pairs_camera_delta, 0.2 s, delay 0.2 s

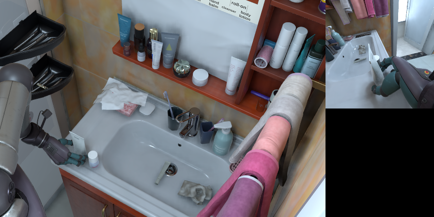R -310 159 1599, 57 13 81, 54 69 -48, 54, tips 15 13 124, 23 81 126, 6 81 125, -10 40 67, -22 39 60. Camera 1542, 4 -60 -80

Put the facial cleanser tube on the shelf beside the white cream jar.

position x=+0 y=+0 z=+0 grip=-15 thumb thumb_x=+0 thumb_y=+7 thumb_z=+0 index index_x=+0 index_y=-9 index_z=+0 middle middle_x=+0 middle_y=-9 middle_z=+0 ring ring_x=+0 ring_y=+0 ring_z=+0 little little_x=+0 little_y=+0 little_z=+0
